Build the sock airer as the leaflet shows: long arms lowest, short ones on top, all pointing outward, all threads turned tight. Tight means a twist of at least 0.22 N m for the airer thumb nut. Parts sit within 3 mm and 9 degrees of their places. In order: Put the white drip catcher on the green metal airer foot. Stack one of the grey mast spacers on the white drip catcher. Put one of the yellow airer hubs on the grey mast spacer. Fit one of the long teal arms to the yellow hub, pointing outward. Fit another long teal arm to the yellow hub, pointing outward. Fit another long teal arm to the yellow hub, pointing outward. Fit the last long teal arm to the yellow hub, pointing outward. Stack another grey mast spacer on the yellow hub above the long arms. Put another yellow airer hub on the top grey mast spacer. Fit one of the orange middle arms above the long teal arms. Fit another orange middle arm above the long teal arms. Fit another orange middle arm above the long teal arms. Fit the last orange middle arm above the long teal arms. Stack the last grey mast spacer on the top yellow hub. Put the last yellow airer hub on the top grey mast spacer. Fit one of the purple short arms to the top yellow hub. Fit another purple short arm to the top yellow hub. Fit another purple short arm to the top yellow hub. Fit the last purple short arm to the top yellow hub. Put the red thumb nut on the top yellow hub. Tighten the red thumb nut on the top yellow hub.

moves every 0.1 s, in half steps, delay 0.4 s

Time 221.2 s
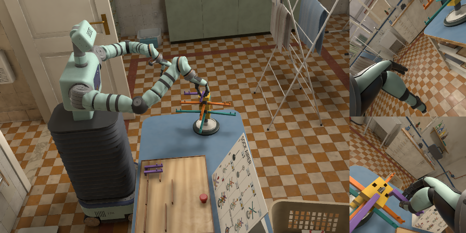C538 R516748610502600492595496470008t513529604i520548605m505550605e436734580 L467777719500600500400500497081t513510603i518411604m503410605e398749777

R496510499
R497506500
hold
hold
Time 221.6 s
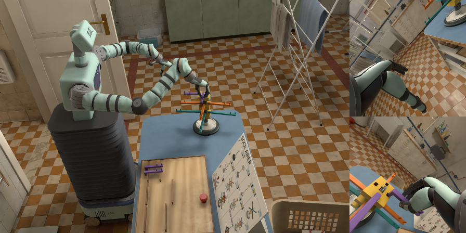C538 R516750610501600494596497472008t513529604i520548605m505550605e436735579 L467777720500600500400500497081t513510603i518411604m503410605e398749777

hold
R496500499
R497504497
R498508499499502502500
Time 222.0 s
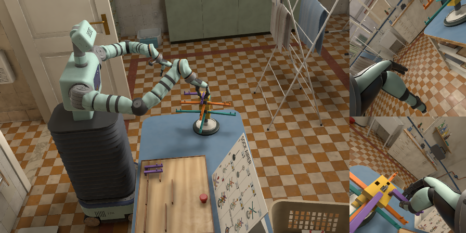C538 R516751610501600494596497472008t513529604i520548605m505550605e436735579 L467777720500600500400500497081t513510603i518411604m503410605e398749777

R497508500
R497508500
R497508497499500502500
hold
